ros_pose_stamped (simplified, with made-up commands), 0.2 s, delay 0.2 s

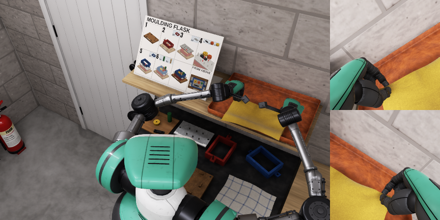R 624 -160 1234, 30 16 -94, 94 11 32, 0, tips 16 50 121, 15 64 125, 6 45 63, -10 43 56, -22 42 51. L 601 34 1235, 34 -8 -94, -94 -10 -33, 0, tips 16 -44 122, 16 -58 124, 7 -45 62, -10 -43 56, -22 -42 51. Base. Camera -370 -382 2186, 53 47 -70, 63 -78 -4
right_pose: {position: {x: 0.6235, y: -0.1596, z: 1.2342}, orientation: {x: 0.647, y: 0.742, z: 0.163, w: 0.063}}
right_gripper: {position: 0.0000}
right_thumb: {thumb_x: 0.0161, thumb_y: 0.0498, thumb_z: 0.1210}
right_index: {index_x: 0.0155, index_y: 0.0636, index_z: 0.1245}
right_middle: {middle_x: 0.0061, middle_y: 0.0446, middle_z: 0.0629}
right_ring: {ring_x: -0.0104, ring_y: 0.0428, ring_z: 0.0559}
right_little: {little_x: -0.0220, little_y: 0.0417, little_z: 0.0507}
left_pose: {position: {x: 0.6012, y: 0.0336, z: 1.2352}, orientation: {x: -0.727, y: 0.664, z: -0.155, w: 0.088}}
left_gripper: {position: 0.0000}
left_thumb: {thumb_x: 0.0158, thumb_y: -0.0439, thumb_z: 0.1221}
left_index: {index_x: 0.0159, index_y: -0.0582, index_z: 0.1241}
left_middle: {middle_x: 0.0067, middle_y: -0.0451, middle_z: 0.0624}
left_ring: {ring_x: -0.0099, ring_y: -0.0433, ring_z: 0.0558}
left_little: {little_x: -0.0217, little_y: -0.0417, little_z: 0.0511}
base: {forward: 0.0000, left: 0.0000, turn_left: 0.000}

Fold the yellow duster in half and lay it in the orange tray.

right_pose: {position: {x: 0.7002, y: -0.1504, z: 1.2207}, orientation: {x: 0.648, y: 0.741, z: 0.166, w: 0.066}}
right_thumb: {thumb_x: 0.0169, thumb_y: 0.0564, thumb_z: 0.1179}
right_index: {index_x: 0.0173, index_y: 0.0506, index_z: 0.1201}
right_middle: {middle_x: 0.0061, middle_y: 0.0441, middle_z: 0.0634}
right_ring: {ring_x: -0.0106, ring_y: 0.0431, ring_z: 0.0557}
right_little: {little_x: -0.0214, little_y: 0.0409, little_z: 0.0514}
left_pose: {position: {x: 0.6780, y: 0.0448, z: 1.2214}, orientation: {x: -0.726, y: 0.663, z: -0.159, w: 0.088}}
left_thumb: {thumb_x: 0.0167, thumb_y: -0.0535, thumb_z: 0.1180}
left_index: {index_x: 0.0180, index_y: -0.0459, index_z: 0.1195}
left_middle: {middle_x: 0.0066, middle_y: -0.0443, middle_z: 0.0631}
left_ring: {ring_x: -0.0103, ring_y: -0.0429, ring_z: 0.0557}
left_little: {little_x: -0.0211, little_y: -0.0409, little_z: 0.0517}
